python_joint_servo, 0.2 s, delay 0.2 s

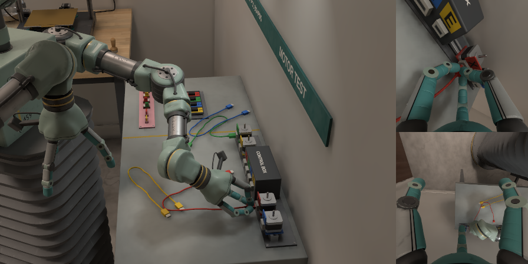R joints 113 51 -78 117 -116 139 109, 380 -245 296, 0 0 -100, 0 100 0, 142, tips 0 -82 147, 71 41 147, -71 41 147. L joints 83 2 -106 70 66 -100 -42, 698 42 50, 72 34 -61, 54 26 80, 4, tips 0 3 144, 13 -5 144, -12 -5 145. Torso joints 366. Base. Camera 925 -912 914, -30 78 -55, 93 36 -1
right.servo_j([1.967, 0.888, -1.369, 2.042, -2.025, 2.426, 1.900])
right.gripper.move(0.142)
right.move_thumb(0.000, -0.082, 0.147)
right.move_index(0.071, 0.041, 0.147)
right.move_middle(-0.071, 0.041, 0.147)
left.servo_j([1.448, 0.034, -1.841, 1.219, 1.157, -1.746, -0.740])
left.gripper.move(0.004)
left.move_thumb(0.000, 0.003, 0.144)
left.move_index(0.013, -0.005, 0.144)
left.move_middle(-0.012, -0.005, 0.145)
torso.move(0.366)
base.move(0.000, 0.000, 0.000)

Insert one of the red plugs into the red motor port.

right.servo_j([1.967, 0.886, -1.370, 2.039, -2.026, 2.426, 1.899])
left.servo_j([1.452, 0.036, -1.839, 1.207, 1.156, -1.739, -0.753])
left.gripper.move(0.000)
left.move_thumb(0.000, 0.000, 0.143)
left.move_index(-0.011, 0.002, 0.130)
left.move_middle(0.012, 0.002, 0.130)
